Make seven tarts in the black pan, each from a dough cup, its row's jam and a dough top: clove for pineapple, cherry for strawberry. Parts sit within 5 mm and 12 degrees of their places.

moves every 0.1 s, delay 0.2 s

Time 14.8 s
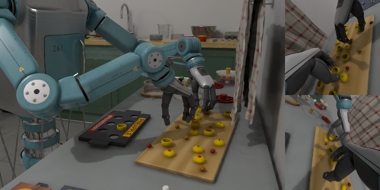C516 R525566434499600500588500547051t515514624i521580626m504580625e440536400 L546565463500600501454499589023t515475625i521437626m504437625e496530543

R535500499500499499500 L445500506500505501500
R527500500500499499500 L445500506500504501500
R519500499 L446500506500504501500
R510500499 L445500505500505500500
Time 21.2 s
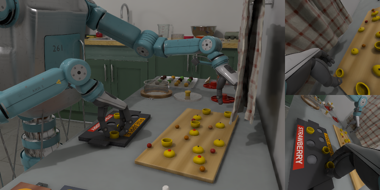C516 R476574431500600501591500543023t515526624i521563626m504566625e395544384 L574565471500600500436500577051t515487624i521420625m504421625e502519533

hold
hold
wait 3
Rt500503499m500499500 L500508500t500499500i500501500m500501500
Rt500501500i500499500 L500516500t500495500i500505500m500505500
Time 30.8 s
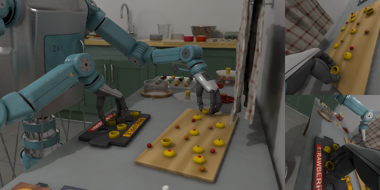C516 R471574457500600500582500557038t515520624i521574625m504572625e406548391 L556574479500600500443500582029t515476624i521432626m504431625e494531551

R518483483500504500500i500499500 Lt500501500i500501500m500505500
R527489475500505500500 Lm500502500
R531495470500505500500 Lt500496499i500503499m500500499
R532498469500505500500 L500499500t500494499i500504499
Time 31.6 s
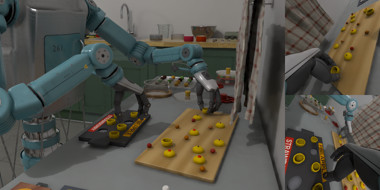C516 R490566439500600500588500548051t515514624i521580625m504580625e414542386 L556572479500600500443500582023t515474624i521436626m504435625e494531551

R532500469500505500500 L471489492500501501500
R532500470500505500500 L461493489500502501500
R529500473500505500500 L453497487500502500500
R525500476500505499500 L448499486500502500500
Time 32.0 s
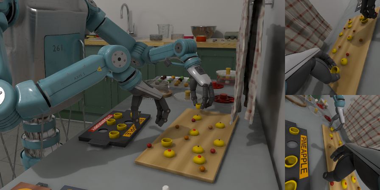C516 R502566428500600500591500542051t515514624i521580625m504580625e420538384 L550568477500600500444500583023t515474624i521436626m504435625e493532553

R520500481499505499500 L446500485500502501500
R514500486 L446500485500502501500
R507500493500502500500 L446500485500502500500
L446500485500502500500
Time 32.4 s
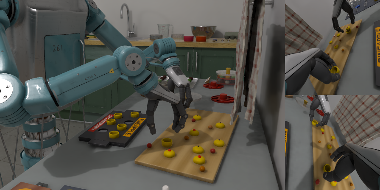C516 R513566417500600500594500535051t515514624i521580625m504580625e425535384 L526567470500600500446500584023t515474624i521437626m504435625e488538555

L446500485e487512492
L447501485500502501500
L452502487
L457505489500502501500
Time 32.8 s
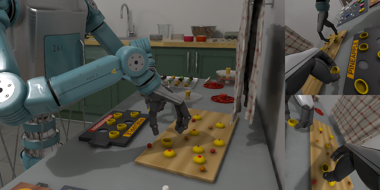C516 R514566416500600500594500534051t515514624i521580625m504580625e426535384 L503567464500600500448500585023t515474624i521437626m504435625e481543553

L467508491
L478512493
L489513497500501500500
L496512499
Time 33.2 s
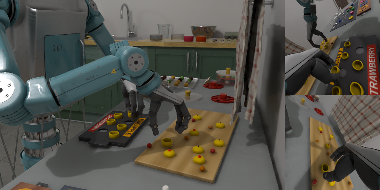C516 R514566416500600500594500534051t515514624i521580625m504580625e426535384 L487569459500600500450500586023t515474624i521437626m504435625e475548548

L499509500
L500506500t501497500
hold
hold
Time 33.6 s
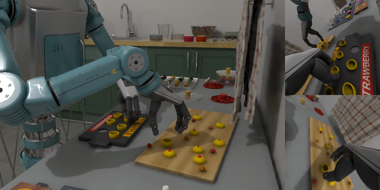C516 R514566416500600500594500534051t515514624i521580625m504580625e426535384 L485574459500600500450500587023t515474624i521437626m504435625e473550549

hold
R500508500t500503500i500497500m500497500 Lt501498499i500502499
R500515500t500505500i500495500m500495500 Lt500499500i500501500
R500518501t500505500i500495500m500495500 Lt500501500i500499500m500499500
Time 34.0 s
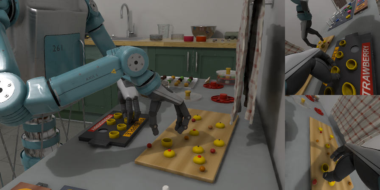C516 R514566416500600500594500534051t515514624i521580625m504580625e426535384 L485574459500600500451500587023t515474625i521437626m504435625e472550549

R500514501t500504500i500495500m500495500 Lt500501500i500498500m500498500
R500510500t500504500i500495500m500495500 Lt500502500i500498500m500497500
R500506499t500504500i500495500m500495500 Lt500503500i500497500m500497500
Rt500504500i500495500m500495500 L500497500t500506500i500493500m500494500
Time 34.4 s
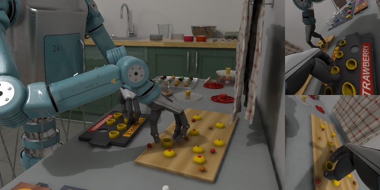C516 R514572416500600500594500534040t515519624i521574625m504574625e425537385 L485574459500600500451500587026t515475625i521435626m504434625e472550549

R500501500t500504500i500495500m500495500 L500494500t500509500i500488500m500490501
Rt500504500i500495500m500495500 L500489500t500507500
Rt500504500i500495500m500495500 L500486500t500504500
Rt500504500i500495500m500495500 L500488500t500501500
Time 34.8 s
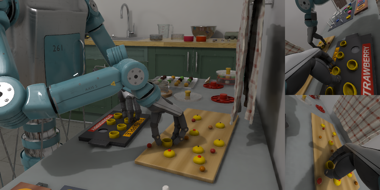C516 R514574416500600500594500534029t516524624i521568625m504567625e424537386 L485572459500600500451500587041t515482625i521426626m504426625e473550549

Rt500499500i500499500m500495500 L500492500
Rt500503499i500499499m500499499 L500496500
hold
Rt500505499i500498499m500500499
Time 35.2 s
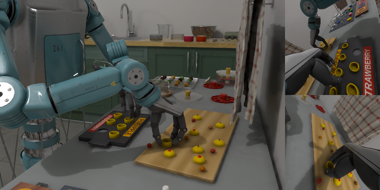C516 R514574416500600500594500534025t516524625i521564626m504563626e424537386 L485568459500600500451500587047t515484625i521422626m504423626e474549547

Ri500497500
hold
Lt500501500i500499500m500500499
Lt500506501i499492501m501510495
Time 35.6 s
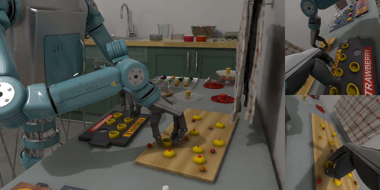C516 R514574416500600500594500534024t515525624i521564625m504564625e424537386 L485568459500600500451500587047t515484625i521422626m504423626e474549547

Lt500516501i497482501m501524480
Lt500523499i495477499m502531462
Lt500521498i495481497m502522458
Lm501510470
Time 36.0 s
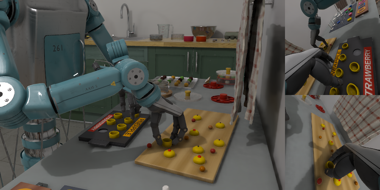C516 R514574416500600500594500534023t515525624i521564625m504564625e424537386 L485568459500600500451500587055t515495626i519409627m504441613e474549547

Lm501503489
Lm500500495
Lt500501500
hold
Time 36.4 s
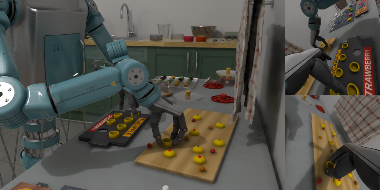C516 R514574416500600500594500534023t515526624i521564625m504564625e424537386 L485568459500600500451500587070t515511623i515396624m506457576e474549547

Lm500500499
L503499499t500496501i500505501
L511497496500499500500t500491501i500511501
R500499500 L521496493t500489501i500513501
R500495500 L531497490500498500500t500488500i500509499
R498491501500499500500 L539498487500498500500t500489495i500509490
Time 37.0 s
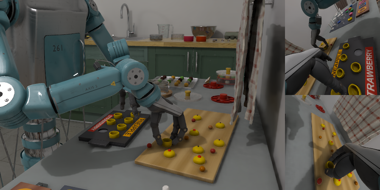C516 R514574416500600500594500534023t515526624i521564625m504564625e424537386 L487567458500600500450500587064t515508624i515402626m506456574e475548546

R493487504500496500500 L542499486500498500500t500488488i500511483
R485486508500494500500 L542499487500497500500t501488483i501510483
R475489514500491500500 L541500487t501491486i501508490
R466494519500489500500 L540500487500498499500t500494493i500503497
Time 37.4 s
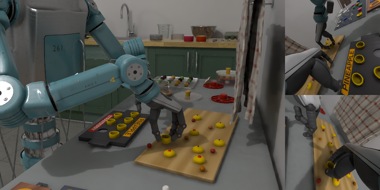C516 R513570417500600500593500536023t515526624i521564625m504564625e424536384 L502567453499600500448500585040t515492620i515418617m506456574e481544541

R460498523500488500500 L537501488500497499500i500503500
R457500524500488500500 L531501490t500497499i500501500
R456501524500488501500 L523502493499498500500t500498499m500500499
R456500524500488501500 L515501495m500501500
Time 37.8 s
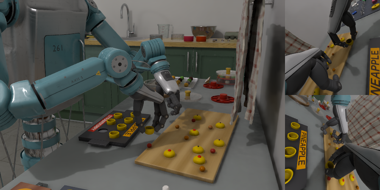C516 R500567424501600500587499549023t515526624i521564625m504564625e417537381 L519567448500600501445499583027t516483607i516425607m506456574e486540535

R456500525500488501500 L507501498i500502500m500500499
R458501524501488500500 Lt500501500i500501500m500500501
R462504522501488500500 Lt500499500i500501500m500500499
R468507518500489501500 Lm500500501
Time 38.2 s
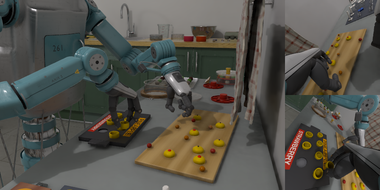C516 R481567434501600499577500563023t515526624i521564625m504564625e407538378 L526567446499600500443500582024t516481606i516426607m506457574e488537532

R477510513500491501500
R485513508500494501500
R493512504500497500500
R498510501
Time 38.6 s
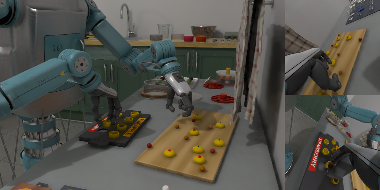C516 R469569441501600500568500574023t515526624i521564625m504564625e400538377 L526567446500600500443500582023t516480606i516427607m506457574e488537532

R500507500
R501504500
hold
hold
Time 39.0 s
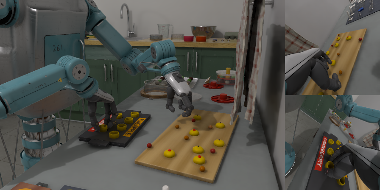C516 R466574443501600500565500576023t515526624i521564625m504564625e398538378 L526567446500600500443500582023t516479606i516427607m506457575e488537532

Rt501503500 L500509500t501498500i500502500
Rt500501500i500499500 L500518500t501495500i500505500
Rt500499500i500501500m500501500 L500522500i501505500
Rt500499500 L500520500i501505500
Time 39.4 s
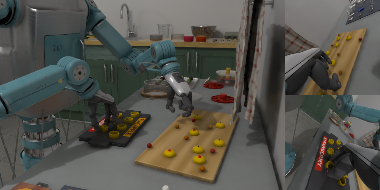C516 R466574443501600500565500576023t515526624i521564625m504564625e398539378 L526569446500600500443500582022t516479606i517427607m506457575e488538532

Rt500498500i500502500m500503500 L500518500t500498500i500505500
Rt500498500i500503500m500503500 L500514500i500505500
R500497500t500495500i500506500m500506500 L500510500t500498500i500505500
R500494500t500491500i500514500m500511500 L499506500t501497500i501505500
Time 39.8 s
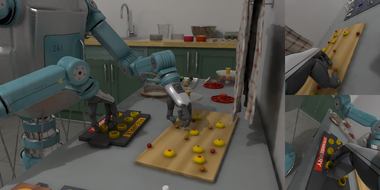C516 R466574443500600500565500576026t515524624i521565625m504565625e398539378 L526577446500600500443500582014t517474606i517433608m506457575e486540533

R500489500t500493500i500511500m500510500 L500503500t501496500i501505500
R500486500t500496500 L500502500t501496500i501505500
R500488500i500501500 Lt500496500i500504500
R500492500 L499502501501500500500t500497500i500504500
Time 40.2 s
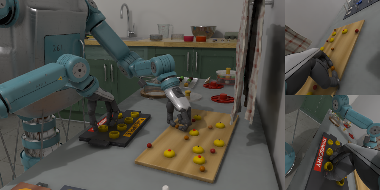C516 R466572443500600500565500576044t515517624i521576626m504575625e399538377 L526580446500600500443500582009t517471606i518439607m506457575e485541533

Lt500497500i500504501
Lt500501500i500501500m500500499
Lm500500498
Lt500501499i500500499
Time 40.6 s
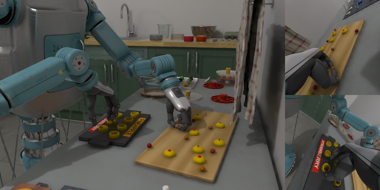C516 R466568443500600500565500576047t515516624i521578626m504577625e400537377 L526579446500600500443500582003t518468607i518442608m506457575e485541532

Lt500498499i500501500m500500498
Rt500499500i500502500
Rt500494501i499509501m501491497
Rt500484501i497518501m501474480 Lm500500499
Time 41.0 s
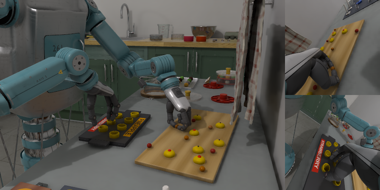C516 R466568443500600500565500576047t515516624i521577626m504577625e400537377 L526580446500600500443500582004t517469606i519442607m506457573e485541532

Rt500477499i495523498m502468460 L500502500
Rt500479498i495518497m502478460
Ri497511497m501491473
Rm500499488
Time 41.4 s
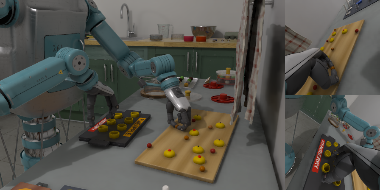C516 R466568443500600500565500576054t515505626i520591627m504559613e400537377 L526580446500600500443500582003t517467606i518443607m506456572e485541532

Rm500499493
Rt500499500
hold
hold
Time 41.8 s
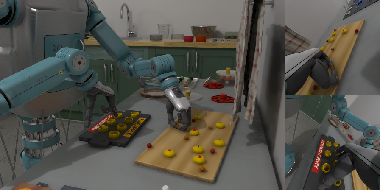C516 R466568443500600500565500576071t515489623i516606624m506544577e400537377 L526580446500600500443500582003t517467606i519443607m506456571e485541532

R507499494500502500500t500505501i499489502
R514498488500505500500t500510502i499483500
R522498481500508500500t500513501i500483496
R527499477500511500500t500512501i500487489
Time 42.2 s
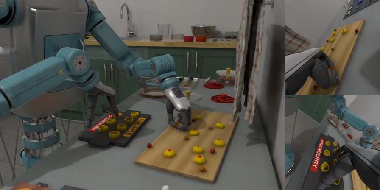C516 R468568441501600500566500575067t515490623i515600625m506543575e400537377 L526580446500600500443500582003t517467606i519443607m506456571e485541532

R531499475500512500500t500507499i501488484 L500498501
R531500475500512500500t500503497i501490487 L499494501
R531500474500512500500t500506492i500497493 L497486503e505497505
R530500474500512500500t500511484i500498498 L492481506500501500500e505497509
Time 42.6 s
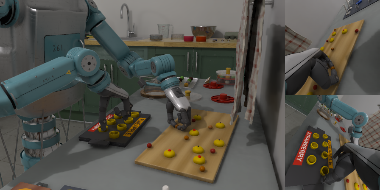C516 R479567432500600500577500564042t515504625i516579611m506543575e403536376 L526579446500600500443500582003t517467606i518443608m506456571e485541532

R530500475500512500500t500511484i500498500 L484482513
R530500475500512500500t501510488 L474487520500502500500
R528500477500512499500t499498502i500498500m500500499 L467493527500503500500
R525500480499512499500t500500499m500501500 L463497530
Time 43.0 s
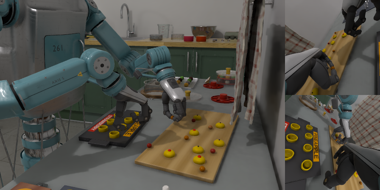C516 R490567423500600500586500552030t516514611i516576607m506543575e409536377 L522573449500600500444500583003t517467606i518443608m506456571e486540536

R519500484499509500500t500501499 L461499531500502501500
R513500489500507500500t501503496i500499500m500500499 L460500531501503501500
R506500494m500500498 L464502529
Rt501502499i500500501m500499500 L468503525500502500500
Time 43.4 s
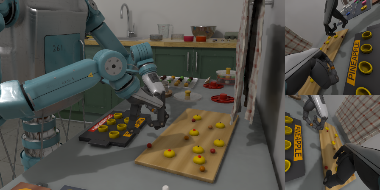C516 R502567413500600500593500536026t516517608i516574608m506544574e414535378 L505571462500600500447500585003t517467606i518443608m506456571e480545549

R500500500i500501500m500500501 L475505520500502501500
L481507515500502501500
L489509508
L495510504
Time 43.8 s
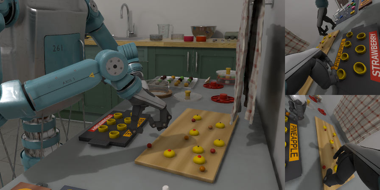C516 R503567412500600500594500534024t517520606i516574608m506543574e415535378 L493572472500600500450500586003t517467606i518443608m506456571e474547561

L499508501501500500500
L500505500
hold
hold
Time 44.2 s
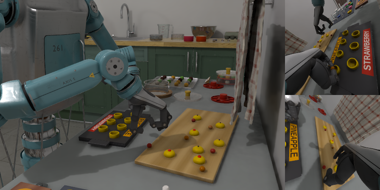C516 R503567412500600500594500534024t517520606i516574608m506544574e415535378 L491576474500600500450500587003t517467606i518443608m506456571e471547564

hold
R500509500t500504500i500495500
R500517500 Li500501500
R500521501i501495500 Lt500501500i500499500
R500520500t500503500i500495500 Lt500502500i500498500
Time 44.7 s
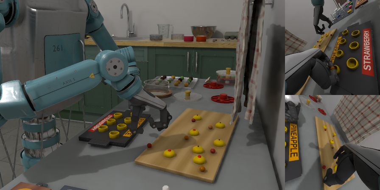C516 R503569412500600500594500534023t517521606i516573608m506544574e414536379 L491576473500600501450499587003t517467606i518443608m506456571e471547564

R499518500i500495500 Lt500503500i500497500
R500514500t500502500i500495500 Lt500504500i500497500
R500510500t501503500i501495500 L501497500t499508502i498490500m500500501
R500507500t501503500i501495500 L503494499t499508501i498489500m500500502
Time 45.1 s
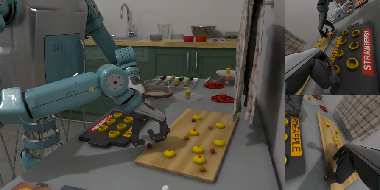C516 R502577413500600500594500534015t517525606i517567608m506544574e413538380 L491576473500600501450499587005t517469606i518441608m506456571e471547564

Rt501503500i501495500 L512491497t500505500
Rt500504500i500495500 L522491494499499500500t500502499m500500502
Ri500495500 L532494491
Rt500504500i500495500 L538496489500498500500
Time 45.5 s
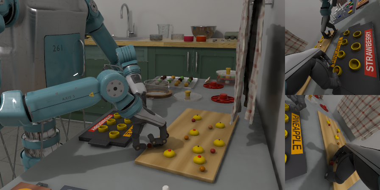C516 R503580413500600500594500534009t518528606i518561608m506544574e412539381 L493574473500600501450499587019t517477607i517430608m506457573e473547563

Rt500504500i501496501 L541498489
Rt500500499i500499500 L541499488500498500500
Rt500499499m500500499 L541500489500498499500
Ri500500499m500500498 L541500489500498499500
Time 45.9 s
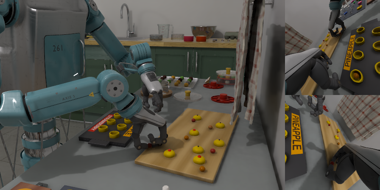C516 R503579413500600500594499534003t517532607i519557608m506544574e412539381 L508572469499600500448499586020t517478606i517429608m506457574e480544557

R499498499t500501500i500499500 L541500489500498500500
R499493500m500500498 L541500488499498500500
R497485502500498500500 L538500489499497499500
R492481507500495500500 L533500491
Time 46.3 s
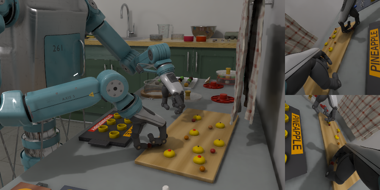C516 R502579413500600500594500534004t517531606i519557607m506544573e412539381 L525572464499600501446499584020t517478606i517429608m506457574e486540550

R483482515500492500500 L525500493500498499500
R474487522500489500500 L517500496
R465493528500488500500i500498499 L509499498
R461497532500488500500
